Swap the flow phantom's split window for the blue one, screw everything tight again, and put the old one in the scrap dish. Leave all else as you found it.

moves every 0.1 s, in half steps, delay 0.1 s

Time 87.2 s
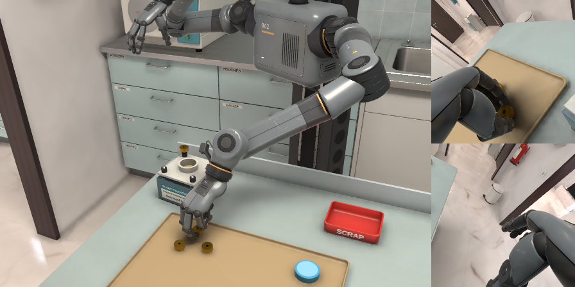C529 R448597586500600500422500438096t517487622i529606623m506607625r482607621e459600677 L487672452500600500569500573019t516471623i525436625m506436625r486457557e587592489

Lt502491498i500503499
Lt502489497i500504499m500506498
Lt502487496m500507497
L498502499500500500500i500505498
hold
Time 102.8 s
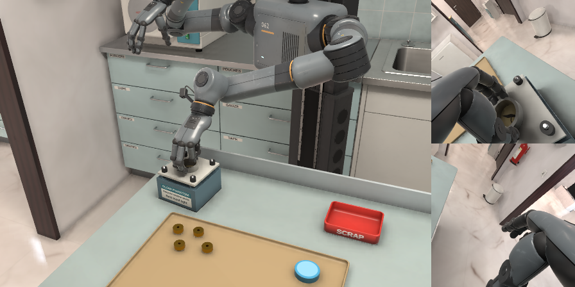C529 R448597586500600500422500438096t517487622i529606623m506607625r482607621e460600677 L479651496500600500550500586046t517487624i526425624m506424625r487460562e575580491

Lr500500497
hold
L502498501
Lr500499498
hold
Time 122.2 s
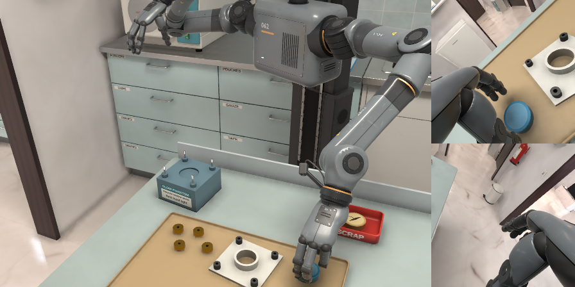C529 R448597586500600500422500438096t517487622i529606623m506607625r482607621e459600677 L549664417500600500553500585070t516497624i527410625m506410624r487460567e620577494

L500500500
hold
hold
hold
L495512507
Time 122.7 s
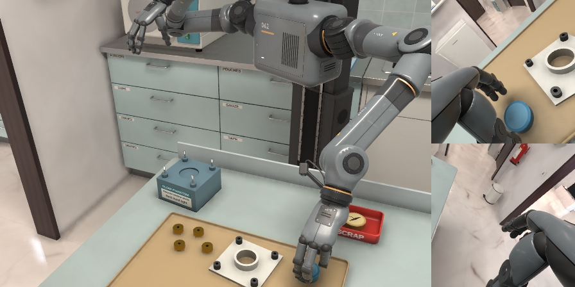C529 R448597586500600500422500438096t517487622i529606623m506607625r482607621e459600677 L549664417500600500553500585070t516497624i527410625m506410624r487460567e620577494

L489522511
L493526508
L497524503t500499500i500502500m500503500
Lt500493500i499507500m500508500
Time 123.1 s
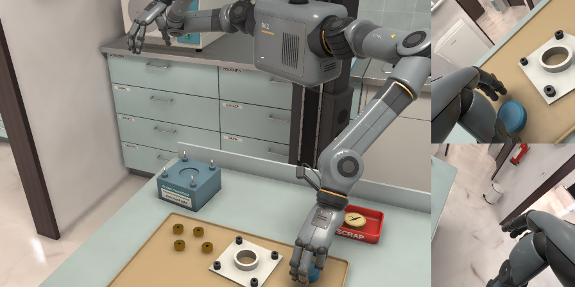C529 R448597586500600500422500438096t517487622i529606623m506607625r482607621e459600677 L548669418500600500553500585070t516497624i527410625m506410624r487460567e619580493

L500504500t500490500i499511500m500512500
Lt500490500i499511500m500512500
Lt500491500i499509500m500505500
Lt500493500m500505500
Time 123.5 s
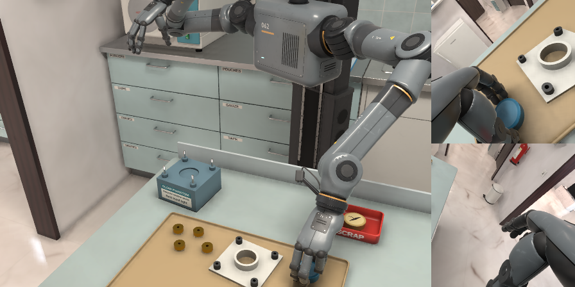C529 R448596586500600500422500438096t517487622i529606623m506607625r482607621e459600677 L548670418500600500553500585051t516488624i527420625m506421625r487460567e619580493

Lt501500500i500501500m500501500
Lt501495499i500503499m500504499r500499498
Lt501489499i500506499m500506499r500500497
Lt501488498m500505498
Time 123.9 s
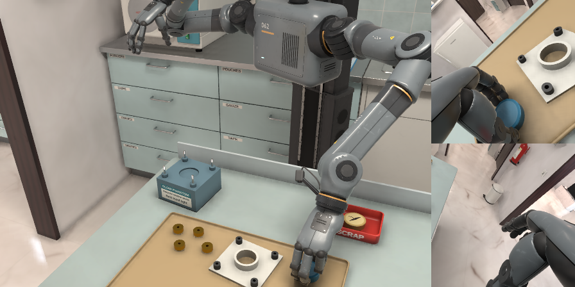C529 R448597586500600500422500438096t517487622i529606623m506607625r482607621e459600677 L548670418500600500553500585049t517488624i526422625m506423625r487460566e619580493

Lt501486498i499508499m500507498r500500497
L500500500500498500500m500508498r500500497
hold
Lm500507499r500500497
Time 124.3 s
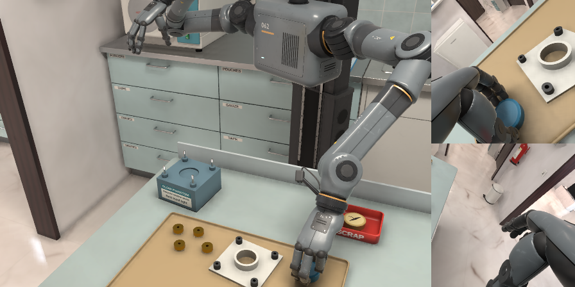C529 R448597586500600500422500438096t517487622i529606623m506607625r482607621e459600677 L548670418500600500552500585047t517487623i526423625m506424624r487460562e619580493

L500496500500502500500
L500480500
L498462506t500486498r500499498
L482450523
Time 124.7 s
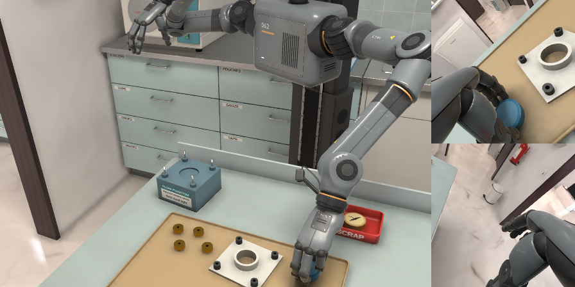C529 R448597586500600500422500438096t517487622i529606623m506607625r482607621e459600677 L548668418500600500553500585047t517487623i526423625m506424625r487460560e619579494

L461448543
L442454565r500499498
L429464582
L423468586
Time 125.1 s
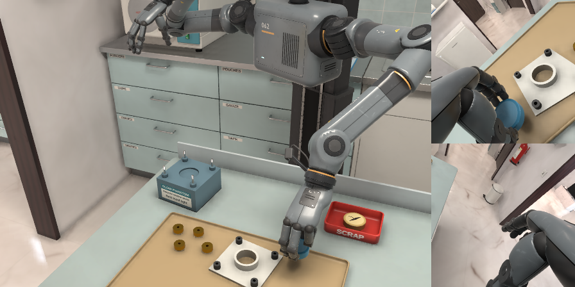C529 R448596586500600500422500438096t517487622i529606623m506607625r482607621e459600677 L540658427500600500553500585047t516487623i526423625m506424625r487459558e622575495

L422470587e483496493
L424470588e476496490
L423470590e464496488
L422470587500498500500
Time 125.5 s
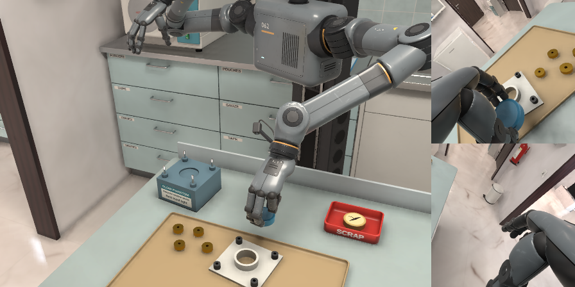C529 R448596586500600500422500438096t517487622i529606623m506607625r482607621e459600677 L524652446500600500553500585046t516487623i526423625m506424625r487458556e618575494

L422470587
L424472588
L424474588
L424484588
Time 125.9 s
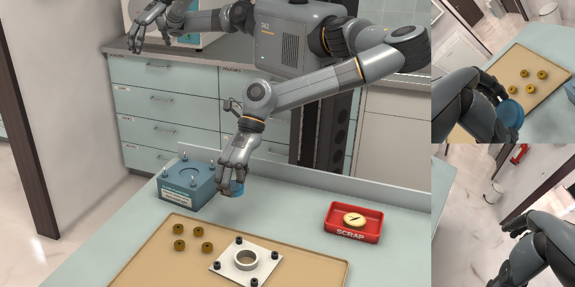C529 R448597586500600500422500438096t517487622i529606623m506607625r482607621e459600677 L507645465500600500552501586046t516487623i526423625m506424625r487458556e608576491

L422492587e418508491
L430498580
L437498572
L447500563
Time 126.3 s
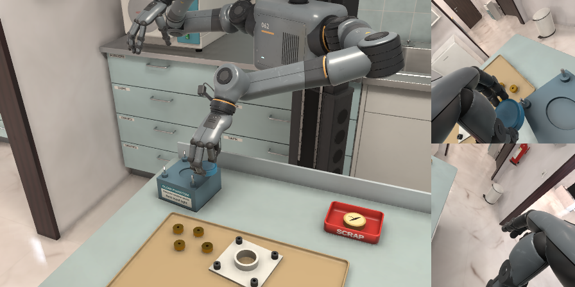C529 R448597586500600500422500438096t517487622i529606623m506607625r482607621e459600677 L490643483500600500552500586046t516487623i526423625m506424625r487458556e592578489

L457500550
L468502537
L479504526
L489502513500498500500
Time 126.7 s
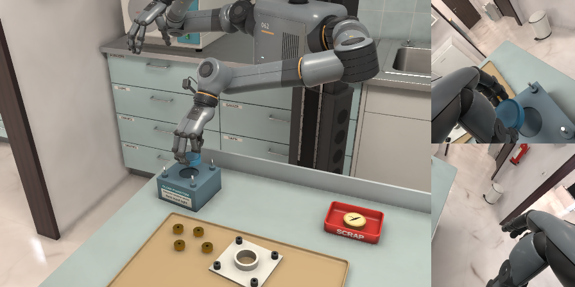C529 R448597586500600500422500438096t517487622i529606623m506607625r482607621e459600677 L480643494500600500552500586046t516487623i526423625m506424625r487458556e580581490

Lt502486499m500507498r500499500
hold
L502500501
hold
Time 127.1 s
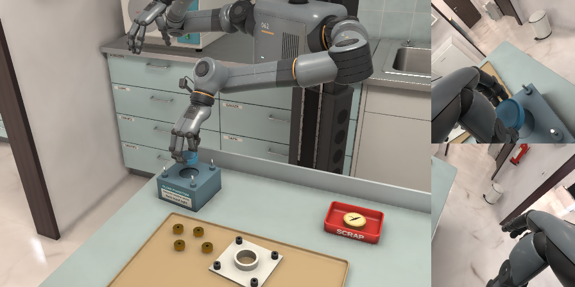C529 R448597586500600500422500438096t517487622i529606623m506607625r482607621e459600677 L479644496500600500551500586046t517487624i526424625m506425624r486457556e578581490

hold
L498514499e497496501
L498528499e493506502
L500534500e496514500
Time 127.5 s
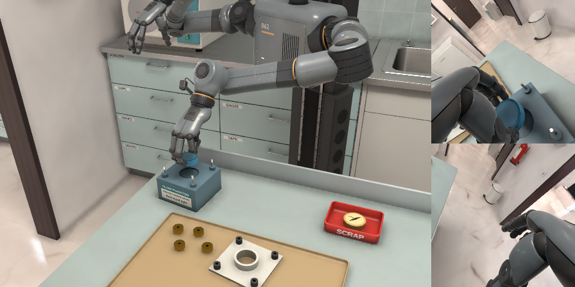C529 R448597586500600500422500438096t517487622i529606623m506607625r482607621e459600677 L479646496500600500551500586046t517487624i526424625m506425624r486457556e577581490

L500536500
L500530500
L500518500
L502510501
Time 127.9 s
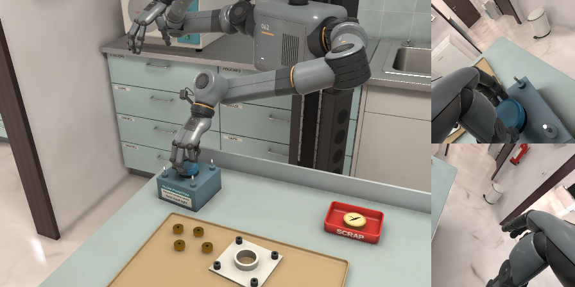C529 R448596586500600500422500438096t517487622i529606623m506607625r482607621e459600677 L478652496500600500551500586046t517487624i526424625m506425624r486457556e576584490

hold
L500500500
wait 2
L501502498
hold
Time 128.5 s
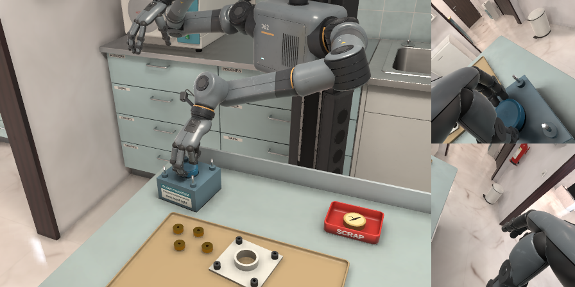C529 R448597586500600500422500438096t517487622i529606623m506607625r482607621e459600677 L478653496500600500551500586046t517487624i526424625m506425624r486457556e576585490

L503504499
L503506499
L500508500
L500508500
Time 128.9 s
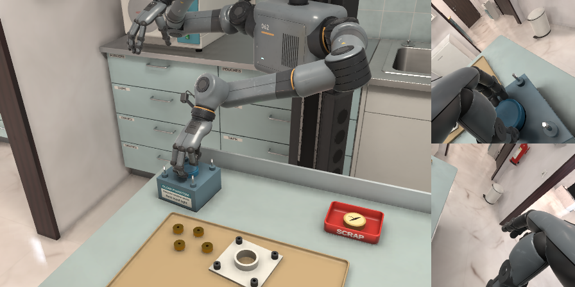C529 R448597586500600500422500438096t517487622i529606623m506607625r482607621e459600677 L479654496500600500551500586046t517487624i526424625m506425624r486457556e576585490

L501508498
hold
L500502500t500486498
hold
hold
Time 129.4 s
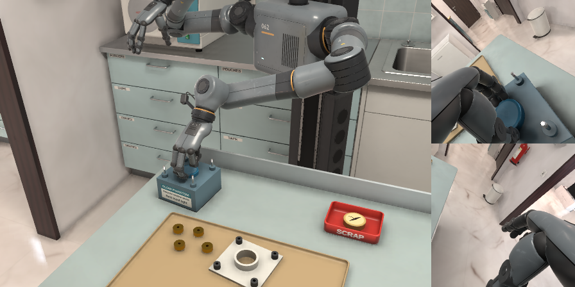C529 R448596587500600500422500438096t517487622i529606623m506607625r482607621e459600677 L479655496500600500551500586046t517487624i526424625m506425624r486457556e576586490

L501502498500498500500t500493500i500503500m500503500
Lt501500500i500500501m500501500
Lt500501500i500499500m500499500
L500500500500502500500
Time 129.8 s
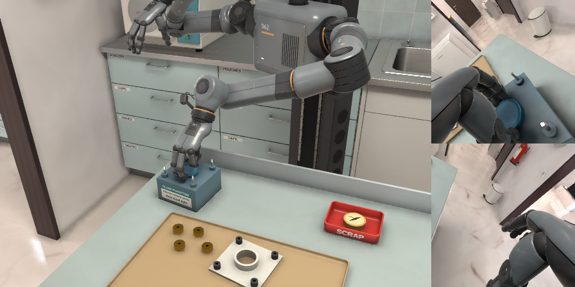C529 R448597587500600500422500438096t517487622i529606623m506607625r482607621e459600677 L479655496500600500550500586048t517489624i526423625m506424625r486457556e576586490

L500486500t500501500i500499499m500499499
L499468502t500499500
L501454503t500505500i501493500m500492500r500501502
L501452503t500502500i500495500m500494501r500501505
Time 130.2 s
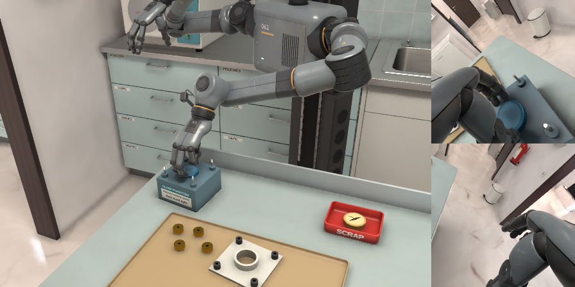C529 R448597586500600500422500438096t517487622i529606623m506607625r482607621e459600677 L479651496500600500551500586050t517489624i526422624m506423624r486457556e577584490

L499458502t500507500i501491500m500490501r500503507
L499470502t500508500i501491500m500490500r500502507e502478501
L500484500t500506500r500501505e500486500
Lm500495500r500500503
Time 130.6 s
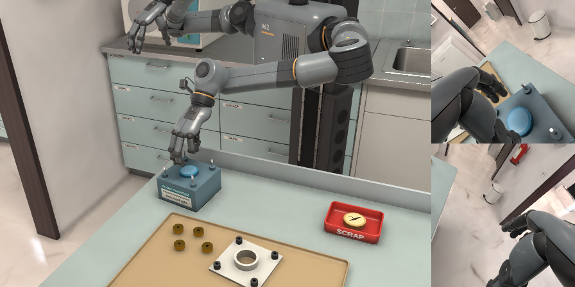C529 R448596586500600500422500438096t517487622i529606623m506607625r482607621e459600677 L479644496500600500551500586066t517495624i527413625m506413625r487460563e578580490

Lr500500502
Li500499500
L501500496
L510498480
